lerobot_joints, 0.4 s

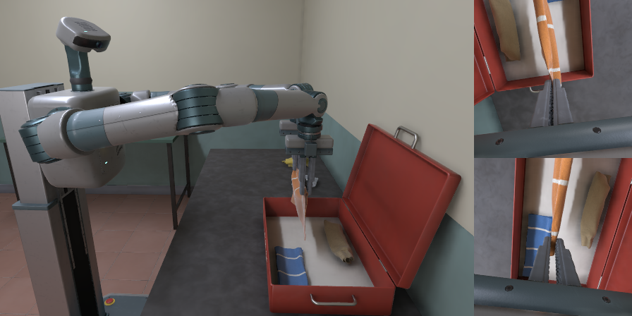R joints 104 15 -108 59 -71 85 -50, 764 -123 227, 0 2 -100, 100 1 0, 10. L joints 95 13 -87 57 -88 96 -45, 761 86 226, 0 -1 -100, -100 -1 0, 3. Torso joints 678. Base. Camera 615 -1025 625, -6 95 -31, 100 6 -1
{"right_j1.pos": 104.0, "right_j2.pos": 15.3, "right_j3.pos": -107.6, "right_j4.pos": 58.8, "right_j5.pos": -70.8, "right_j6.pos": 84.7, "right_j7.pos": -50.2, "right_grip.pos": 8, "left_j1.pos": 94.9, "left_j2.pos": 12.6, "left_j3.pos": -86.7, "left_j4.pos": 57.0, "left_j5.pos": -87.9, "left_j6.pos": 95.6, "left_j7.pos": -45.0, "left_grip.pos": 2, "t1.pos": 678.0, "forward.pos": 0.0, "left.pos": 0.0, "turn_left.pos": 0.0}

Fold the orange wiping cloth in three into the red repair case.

{"right_j1.pos": 101.7, "right_j2.pos": 15.5, "right_j3.pos": -108.1, "right_j4.pos": 59.2, "right_j5.pos": -72.2, "right_j6.pos": 82.5, "right_j7.pos": -49.8, "right_grip.pos": 5, "left_j1.pos": 92.8, "left_j2.pos": 12.8, "left_j3.pos": -87.4, "left_j4.pos": 57.3, "left_j5.pos": -89.0, "left_j6.pos": 93.4, "left_j7.pos": -44.9, "left_grip.pos": 0, "t1.pos": 678.0, "forward.pos": 0.0, "left.pos": -0.1, "turn_left.pos": 0.0}
